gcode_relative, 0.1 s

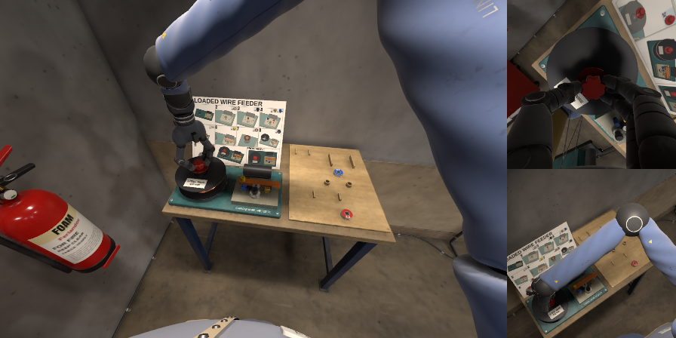R 616 298 128, -1 -1 -100, 77 -64 0, 32, tips 0 -27 176, 15 28 178, -15 26 178. Camera 136 13 613, 70 10 -71, 15 -99 0

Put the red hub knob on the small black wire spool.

G91 G1 X0.2 Y-0.4 Z-0.6 A0.0 B0.0 C0.0 S16.9
